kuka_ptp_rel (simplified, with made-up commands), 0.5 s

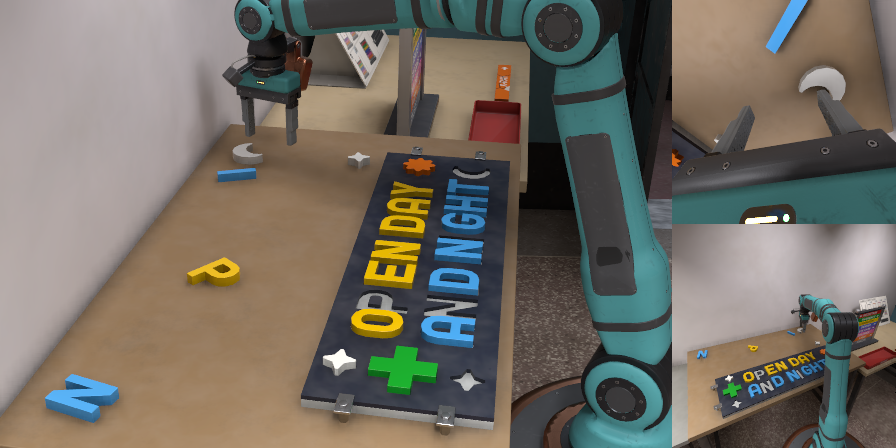R joints 26 12 90 0 78 88, 705 -313 64, -1 0 -100, 92 -40 -1, 81. Base. Camera 419 1253 718, 9 -88 -47, -99 -10 0

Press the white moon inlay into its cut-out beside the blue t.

PTP_REL {A1 0.26, A2 3.35, A3 -2.92, A4 0.36, A5 -0.53, A6 1.15}
